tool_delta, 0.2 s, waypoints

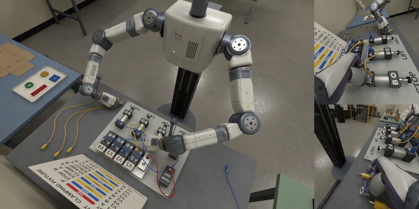R -241 908 653, 26 87 43, 86 0 -51, 16, tips 17 25 106, 18 69 108, 6 43 74, -10 40 66, -21 39 59. L 7 825 337, 4 94 33, 99 0 -12, 2, tips 15 -34 124, 16 -58 126, 7 -44 73, -10 -40 66, -21 -39 59. Base. Camera 897, 3 82 57, 100 -3 0

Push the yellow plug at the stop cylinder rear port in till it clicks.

R500500501500500500501t500500500i499500500m500500500r500500499l500500500 L497502508500500500499t503468486i506530485m500500497r500500497l501500497 B500500500
